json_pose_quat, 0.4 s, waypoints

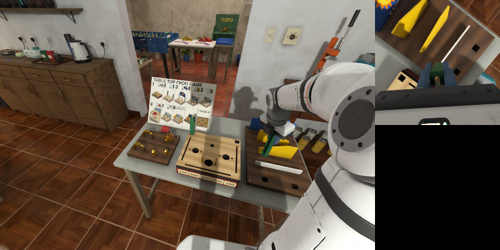R 500 -121 168, 19 -28 -94, -82 -57 1, 21. Base. Camera 8 164 603, 76 12 -63, 16 -99 0
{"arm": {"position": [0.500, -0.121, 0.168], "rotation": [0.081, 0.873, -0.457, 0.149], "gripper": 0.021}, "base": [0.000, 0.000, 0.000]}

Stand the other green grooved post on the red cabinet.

{"arm": {"position": [0.552, -0.054, 0.172], "rotation": [0.110, 0.747, -0.643, 0.127], "gripper": 0.000}}
